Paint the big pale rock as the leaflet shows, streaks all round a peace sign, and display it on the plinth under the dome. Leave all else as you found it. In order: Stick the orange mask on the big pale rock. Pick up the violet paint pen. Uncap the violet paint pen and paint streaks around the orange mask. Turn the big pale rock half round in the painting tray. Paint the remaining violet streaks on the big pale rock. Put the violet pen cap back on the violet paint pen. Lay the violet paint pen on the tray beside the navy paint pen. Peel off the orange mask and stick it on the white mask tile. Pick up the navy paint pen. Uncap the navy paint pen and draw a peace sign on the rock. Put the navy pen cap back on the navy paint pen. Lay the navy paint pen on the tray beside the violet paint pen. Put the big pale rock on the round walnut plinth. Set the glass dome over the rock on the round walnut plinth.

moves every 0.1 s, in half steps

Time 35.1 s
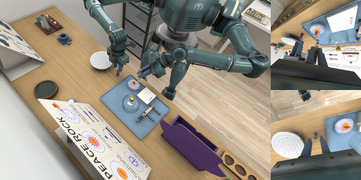C559 R491666382500600500572499430028e454614448 L516653363430571493510500401012e628606350

R502500500500498500500 L498524500
hold
hold
hold
R500500498
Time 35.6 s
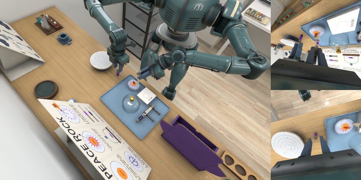C559 R491666382501600500572499431028e454614448 L516655363430571493510500401012e628608350

hold
hold
hold
R500512500 L492504498
R500526500 L482510498
R500540500e500512502 L486514497
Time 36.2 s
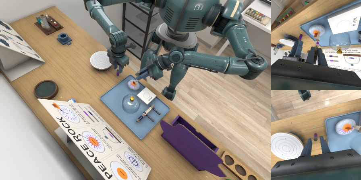C559 R491669382500600500572499431028e454615448 L514656363430571493511500401012e626609350

R500546500e503512497 L498512498
R500538500 L512508492
R500526500 L519506490
R500512500 L514498493
R500504500500500500472 L502490500
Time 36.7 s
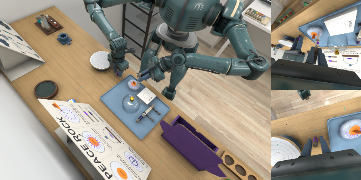C559 R491677382500600500572499431028e455617448 L516657361430571493511500401012e628609350

L489492512
L482498518
L489504514
L501508504
L515508497
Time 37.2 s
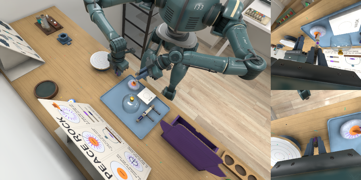C559 R491677382500600500572499431014e455618448 L514657364430571493510500401012e625609350

L524506495
L515498497
R500496500 L502490500
R500474500 L484490507
R500454500500502498500 L475498511
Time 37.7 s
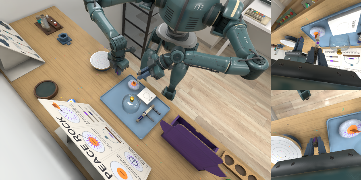C559 R491675382501600500572499431014e454617448 L516656364430571493510500401012e627609350

R502456502501508494500 L484506509
R505472505501514488500 L501508504
R506478510502520484500 L516508503
R507478516502524480500 L523506505
R509476523501526478500 L516498503
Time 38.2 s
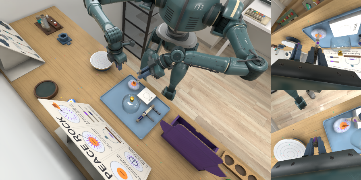C559 R492666385515599500559491419014e453615452 L517658366430571493511500401012e628610350

R510476527501526478500 L500490500
R511480525501526478500 L482490500
R509484523503526478500 L473498502
R508486520503526478500 L483506502
R508486518501524478500 L499508504
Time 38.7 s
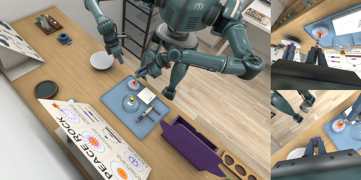C559 R495661391534594495534482408014e450615463 L513657366430571493510500401012e624610350

R511484517501524478500 L512506509
R510484519501526478500 L520506513
R508484518501526478500 L512498509
R508484518503526478500 L500490502
R507484516503526478500 L483490494
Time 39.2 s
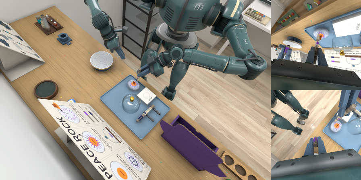C559 R497656396551585486507480402014e448616475 L515656368430571493511500401012e626610350

R507484516500526480500 L475498490
R506484518500524480500 L482504496
R508484518501524478500 L497508503
R509484516501526478500 L510508512
R507484516501526478500 L514506520
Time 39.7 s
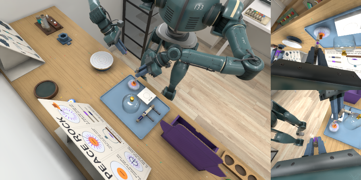C559 R499652400561575474481481404014e449615488 L513657368430571493510500401012e624610350

R505482515501524478500 L508498512
R504482517503524478500 L500490500
R504484517503526478500 L488490489
R507484516501526478500 L481498483
R505484515501526478500 L486504489
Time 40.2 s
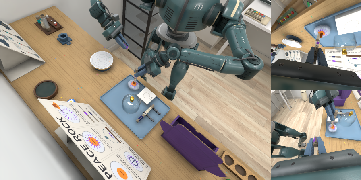C559 R501647405568560457453490412014e452613502 L512656368430571493510500401012e623610351

R505484515503526478500 L496510501
R504482517500524480500 L503508515
R503484515500522480500 L505506524
R502490509501514488500e510496527 L503498515500500500500
Re504504509 L500490502e500488500
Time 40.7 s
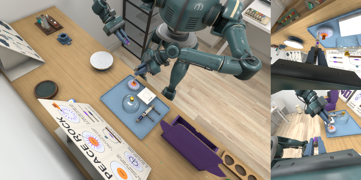C559 R501643408567550445437500422014e457609513 L512657371430571493510500401012e622611351

R500500500 L491490484e496486501
R500500500500500500500 L487498475
L491506486
L496508501
L497508516
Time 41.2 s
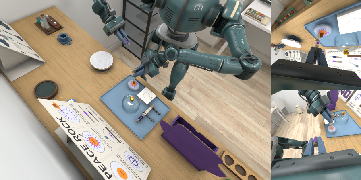C559 R501643408567550445437500422014e457610513 L510657368430571493510500401012e621610351

L495506521
L497498514
L500490502
L499492487
L497498475
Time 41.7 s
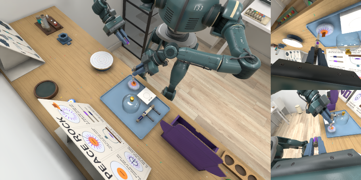C559 R501643408567550445437500422014e457610513 L509656370430571493510500401012e620609351

L498504483
L497508497
L492508510
L488506516
L491498512
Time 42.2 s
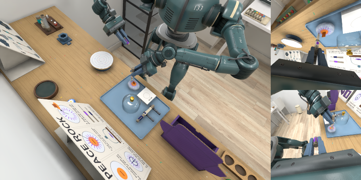C559 R501643408567550445437500422014e457610513 L508658370430571492510500401012e618610351

L497490503
L502490500
hold
hold
hold
L506478501
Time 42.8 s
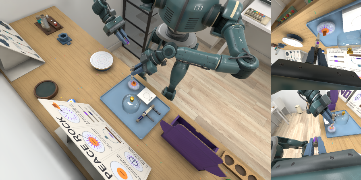C559 R501643408567550445437500422014e457610513 L508656370430571493510500401012e618609351

L516460502504498501500
L533468491529482500500
L547486482557464502500
L554494477567456503500
R500500500 L552496479569456501500
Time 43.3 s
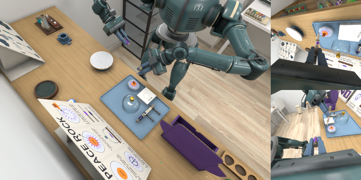C559 R501643408567550445437500422014e457610513 L517650366429571501532533411012e630610350

L549498484570456499500
L546498486570456497500e556518506
L541500489571460495500e552514507
L537502492571460495500
L531506497573462496500
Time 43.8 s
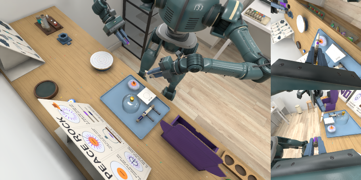C559 R501643408567550445437500422014e457610513 L529650363427566519559574469012e645616352

R503498495 L529506500573464494500
R526488465 L523510505574468492500
R548478433 L519510508576472490500
R559476419 L516512510578474489500
R556478422e472512397 L513512513576478488500
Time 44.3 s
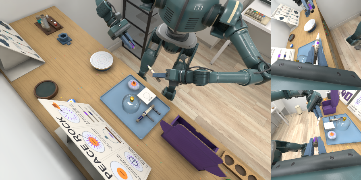C559 R510639396567550446437500422014e451614498 L536652364424551540565564541012e652625355

R549488437e485506411 L511512517577482484500
R542500450 L510514519578486483500
R537514463 L508514520578490481500
R533520472 L506514520572494479500
R525518481 L499504514544496485500
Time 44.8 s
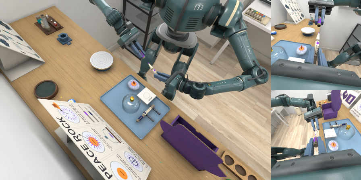C559 R522640383568550446437500422014e448617479 L538656369425528559563507577012e652634357

R515512487 L493496511
R512510490 L490492510
R512510490 L490492510
R510508490 L490494506
R508506494 L493494505
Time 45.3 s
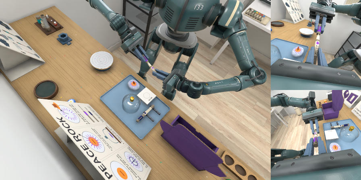C559 R526643380567550445437500422014e449618474 L536654372425526560563500578012e650634357

R505504497
hold
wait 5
L498500502
R502500498 L498498502
L498498502
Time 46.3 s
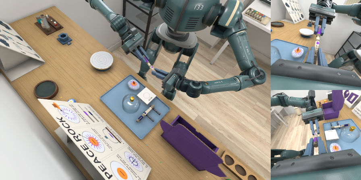C559 R526644380567550445437500422014e449618473 L535654372425526560563500578012e650634357

R502502498
hold
R500504500
L500498502
R500504500 L498498502
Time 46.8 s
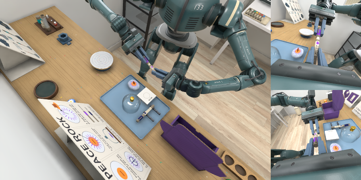C559 R527644380567550445437500422014e449619473 L535654372425526560563500578012e650634357

Le498496498
R502500498
L500498500
hold
hold
hold
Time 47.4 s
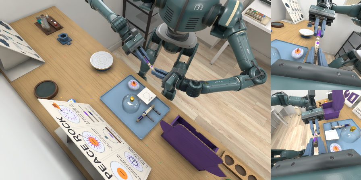C559 R527644379567550445437500422014e449619473 L535653372425526560563500578012e649633356

R502502498 L498500502
R507504495 L495498505
R510506494e501496488 L492494506
R510506492e501498486 L492494506
R512508492e502498484 L490492510
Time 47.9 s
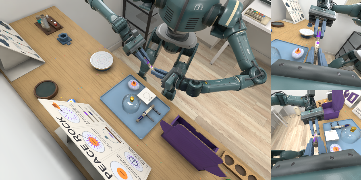C559 R528645378567550445437500423014e449618471 L534653372425527560562500578012e649633356

R514510491e502500482 L487490513
Re502502484 L486488515
R516510493 L486488517
R516510493
hold
hold
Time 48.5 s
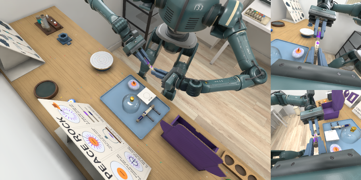C559 R528645378567550445437500423014e449618471 L534653372425528559562500579012e649632356

R509504498 L491492514
R503500503 L493496511
R501498504 L499500506
R499498504 L502502502
R497498503 L502502498
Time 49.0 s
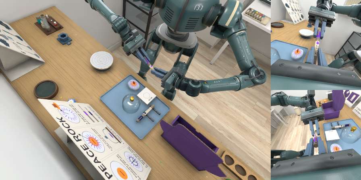C559 R528645379567550445437500422014e449618472 L534653373424526560562500578012e649633356

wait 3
R500498500 L502502498
R500500500500500500516 L500500498
hold
R500500500 L500500500
hold
